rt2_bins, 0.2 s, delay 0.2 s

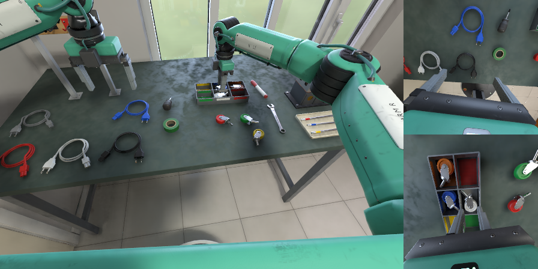R 767 -116 84, 0 -1 -100, -99 -17 0, 30. L 566 234 227, 0 0 -100, 0 -100 0, 110. Camera 133 -2 512, 64 -3 -77, -4 -100 0

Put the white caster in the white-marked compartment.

0 115 125 146 128 128 128 140 128 128 128 128 128 128 0
